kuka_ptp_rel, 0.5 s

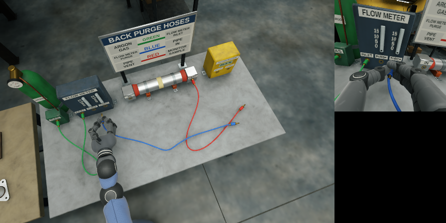R joints -11 -7 5 116 4 -33 78, 755 -281 115, 94 -14 -33, -12 -99 7, 0, tips 0 -11 176, 15 0 174, -15 16 178. Torso joints 879. Base. Camera 326 -429 992, 35 -17 -92, -45 -89 -1

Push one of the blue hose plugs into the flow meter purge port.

PTP_REL {A1 2.49, A2 1.39, A3 -3.20, A4 -6.42, A5 1.23, A6 3.51, A7 1.08}
SET_thumb({thumb_x 0.0, thumb_y 4.3, thumb_z -2.5})
SET_index({index_x 0.0, index_y -4.2, index_z -1.7})
SET_middle({middle_x 0.0, middle_y -3.4, middle_z -1.9})
